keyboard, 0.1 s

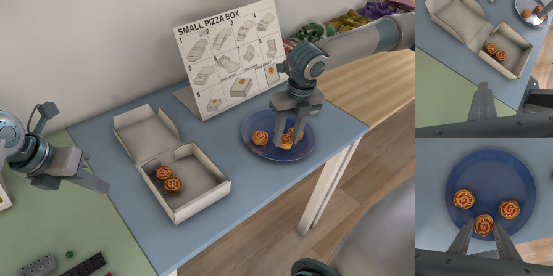R 237 634 628, 0 100 0, 97 0 25, 46. L -223 558 399, 39 88 27, 92 -33 -22, 0. Base. Camera 1421, 1 71 71, 100 -1 0

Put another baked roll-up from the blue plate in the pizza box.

R> a15 r7 s9 q2 x1
